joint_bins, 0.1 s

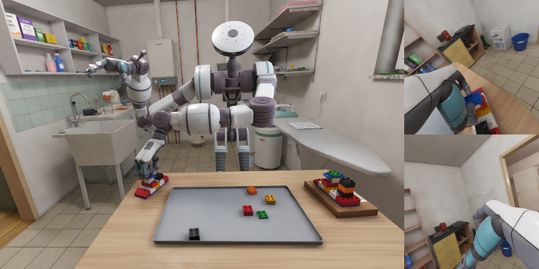R joints 22 59 46 136 -139 78 -99, 566 -547 496, 82 20 -54, 45 -80 39, 119, tips 21 -14 152, 30 130 154, 6 130 155. L joints 100 -8 -92 79 42 -75 76, 666 -391 68, -2 -3 -100, -95 31 1, 9, tips 23 -36 133, 27 -77 134, 9 -54 88. Torso joints 469. Camera 1380 -53 482, -95 -12 -29, -11 99 -5

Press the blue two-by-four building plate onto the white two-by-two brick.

128 128 128 128 128 128 128 255 128 128 128 128 128 128 128 128 128 128 128 128 128 128 128 128 0 128 128 128 128 128 128 128 128 128 128
